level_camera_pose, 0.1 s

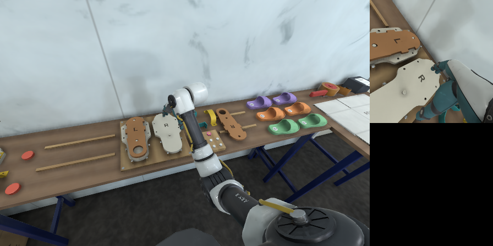R -31 502 518, 0 100 0, -67 0 74, 96, tips 15 -13 123, 24 106 124, 7 106 125, -10 41 66, -21 39 59. Base. Head -30 40. Camera 583, 3 71 71, 100 -5 0
R492626380500600500433500574096t500500500i500500500m500500500r500500500l500500500 B500500500 E500500

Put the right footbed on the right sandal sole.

R499626380501600499447501585096 E501500
